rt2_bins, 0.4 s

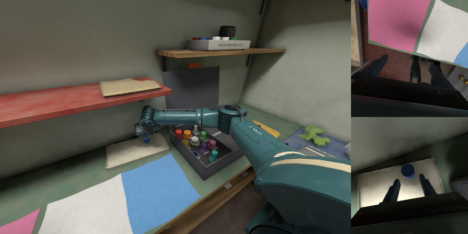R 642 -215 78, 56 -8 -82, -14 -99 0, 51. L 330 269 210, 0 0 -100, 0 -100 0, 110. Base. Head -33 30. Camera 105 -49 497, 73 -47 -50, -55 -84 0

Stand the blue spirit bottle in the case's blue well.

0 131 128 127 128 128 128 137 128 128 128 128 128 128 0 128 128 128 128 128
